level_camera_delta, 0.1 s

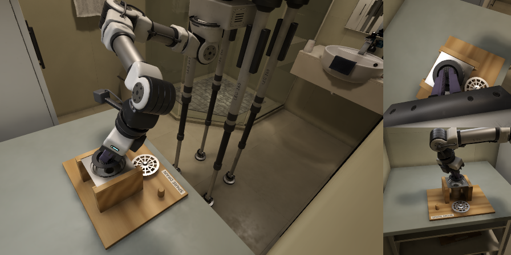R -156 409 366, -51 86 8, 17 1 99, 10. Camera 1358, 8 63 77, 99 -13 0

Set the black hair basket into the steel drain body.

R499520500500500500496
